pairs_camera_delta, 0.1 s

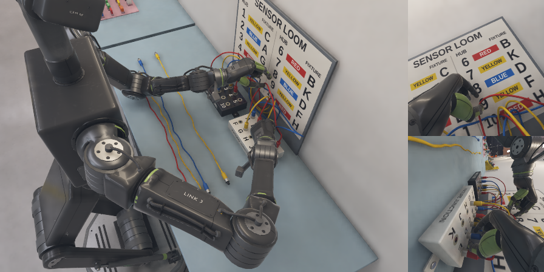R 225 4 1054, 60 10 80, -45 -78 43, 13, tips 16 27 124, 15 66 125, 6 43 74, -10 40 66, -21 40 60. L 204 -185 1039, 84 28 47, -52 68 51, 8, tips 15 -30 124, 15 -63 125, 7 -43 74, -10 -40 66, -21 -39 60. Base. Camera 896, 0 -61 -79

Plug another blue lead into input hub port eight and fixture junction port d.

R: position x=-4 y=-2 z=-10 rotation rx=+0.1 ry=+0.1 rz=-0.1 grip=+4 thumb thumb_x=-3 thumb_y=-5 thumb_z=+1 index index_x=+0 index_y=+0 index_z=+0 middle middle_x=+0 middle_y=+0 middle_z=+0 ring ring_x=+0 ring_y=+0 ring_z=+0 little little_x=+0 little_y=+0 little_z=-1 | L: position x=-7 y=-3 z=-5 rotation rx=+0.1 ry=+0.1 rz=-0.1 grip=+3 thumb thumb_x=+0 thumb_y=+2 thumb_z=+0 index index_x=+0 index_y=-2 index_z=+0 middle middle_x=+0 middle_y=+0 middle_z=-1 ring ring_x=+0 ring_y=+0 ring_z=-1 little little_x=+1 little_y=+0 little_z=-1 | base forward=+0 left=+0 turn_left=+0.0
